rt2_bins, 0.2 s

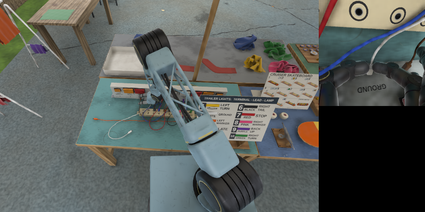R 743 250 881, 42 22 -88, -5 97 22, 4, tips 0 -17 159, 30 95 176, 0 11 161, -30 95 176. Base. Head -2 57. Camera 9 201 1911, 55 -2 -83, -3 -100 0

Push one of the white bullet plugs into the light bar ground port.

0 129 130 128 128 128 128 255 128 128 128 128 128 128 128 128 128 128 128 128 128 128 128 128 128
